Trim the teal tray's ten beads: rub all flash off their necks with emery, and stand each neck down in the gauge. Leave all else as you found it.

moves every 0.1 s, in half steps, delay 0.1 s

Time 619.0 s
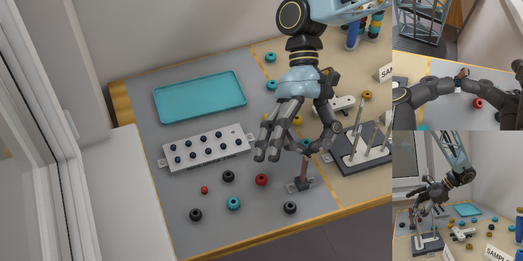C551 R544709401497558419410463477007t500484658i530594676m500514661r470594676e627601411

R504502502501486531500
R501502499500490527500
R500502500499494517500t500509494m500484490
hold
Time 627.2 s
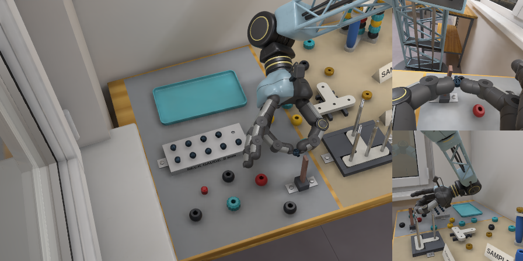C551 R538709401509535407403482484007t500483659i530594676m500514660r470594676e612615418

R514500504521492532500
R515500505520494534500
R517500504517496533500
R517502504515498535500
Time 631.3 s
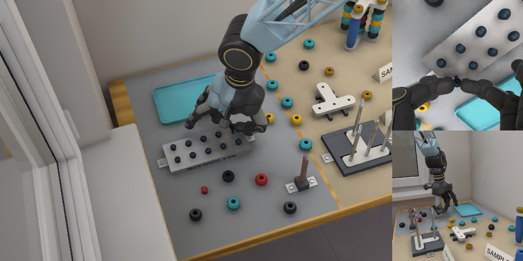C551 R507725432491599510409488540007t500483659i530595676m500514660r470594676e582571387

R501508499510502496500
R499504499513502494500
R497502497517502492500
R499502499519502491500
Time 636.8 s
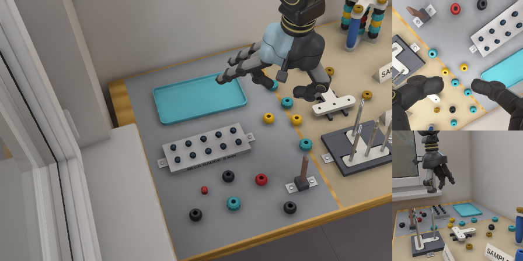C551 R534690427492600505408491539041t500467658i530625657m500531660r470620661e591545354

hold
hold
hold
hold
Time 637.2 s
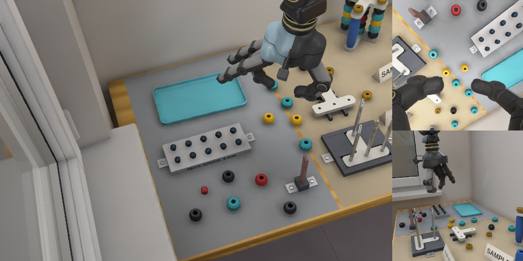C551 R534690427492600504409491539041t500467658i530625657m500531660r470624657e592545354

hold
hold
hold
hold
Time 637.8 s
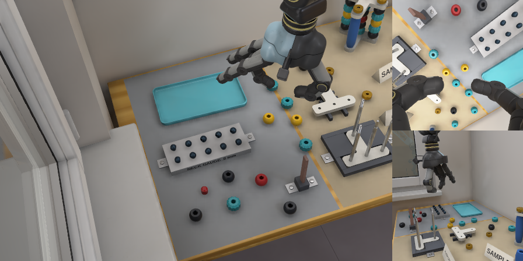C551 R534690427492600504409491539041t500467658i530625657m500531660r470625657e592545354

done
